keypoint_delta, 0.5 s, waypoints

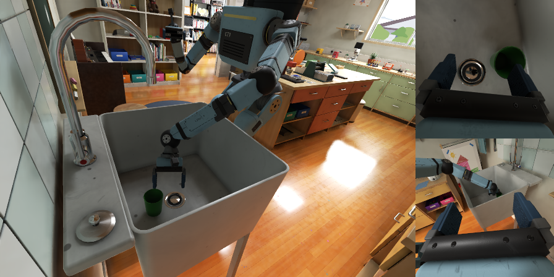R -166 110 1156, 18 7 -98, -98 0 -18, 94. L -81 558 521, 8 82 -57, -99 0 -13, 94. Camera 682, 7 54 84, 99 -12 0

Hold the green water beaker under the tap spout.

R500500500 L482507494450498543445499457
